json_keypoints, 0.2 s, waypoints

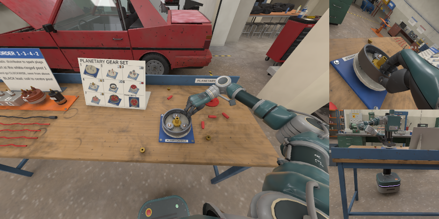R 484 -213 925, -6 38 -92, -20 90 39, 1, tips 15 41 123, 24 56 126, 6 57 125, -10 43 56, -22 42 51. Base. Head -9 48. Camera 132 -17 1391, 66 -11 -74, -16 -99 0
{"arm": {"points": [491.9, -259.6, 1035.3, 486.3, -222.8, 920.7, 482.2, -204.2, 928.8], "thumb": [15.0, 41.1, 122.8], "index": [23.6, 56.4, 125.6], "middle": [6.4, 57.2, 125.2], "ring": [-10.4, 43.2, 56.2], "little": [-22.1, 42.1, 51.1]}, "base": [0.0, 0.0, 0.000], "head": [-0.165, 0.837]}

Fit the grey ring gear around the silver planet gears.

{"arm": {"points": [493.3, -263.4, 1034.0, 487.0, -224.7, 920.2, 483.1, -206.8, 928.2], "thumb": [21.7, 70.0, 107.9], "index": [18.8, 32.9, 113.8], "middle": [4.5, 35.1, 110.4], "ring": [-10.7, 42.6, 55.7], "little": [-21.5, 41.3, 50.7]}, "base": [0.1, -0.3, 0.000]}
